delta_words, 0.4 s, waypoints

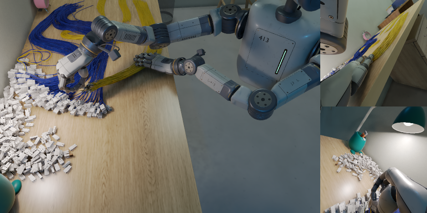R -275 613 614, -20 97 -13, -79 -24 -56, 0, tips 17 36 107, 20 47 107, 7 45 63, -10 43 56, -22 42 51. L -13 756 859, -32 92 21, 75 39 -54, 29, tips 55 -104 75, 27 -143 97, 5 -153 102, -18 -146 96, -40 -122 85. Camera 1418, 0 74 67, 100 0 0

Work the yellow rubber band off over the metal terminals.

R left 9 up 5 near 14 tipnear 1 cw 1 tipleft 1 open 1t502508497i501495496m500500500r500500500l500500500 L right 1 down 6 tipnear 1 tipright 1 open 1t501501500i500501500m499501501r500500497l500500501
